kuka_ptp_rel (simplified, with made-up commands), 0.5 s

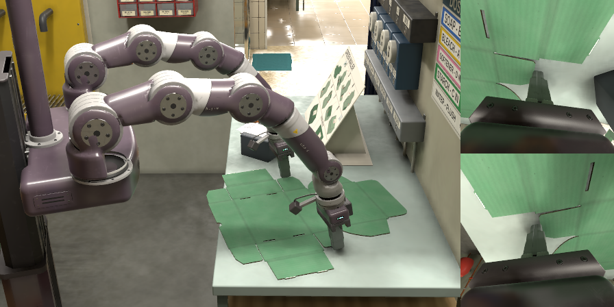R joints 1 77 8 58 -1 27 0, 607 -200 19, 18 -1 -98, 0 100 -1, 0. L joints 0 75 14 52 -1 30 0, 608 191 18, 16 1 -99, 1 100 1, 0. Torso joints 855. Base. Camera 47 -1373 909, 22 87 -44, 97 -26 -3

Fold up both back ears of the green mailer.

R: PTP_REL {A1 -1.55, A2 -6.11, A3 0.52, A4 4.27, A5 -0.57, A6 1.35, A7 2.03}
R: GRIP(0.5)
L: PTP_REL {A1 -1.60, A2 -6.59, A3 0.94, A4 4.60, A5 -0.66, A6 0.95, A7 2.16}
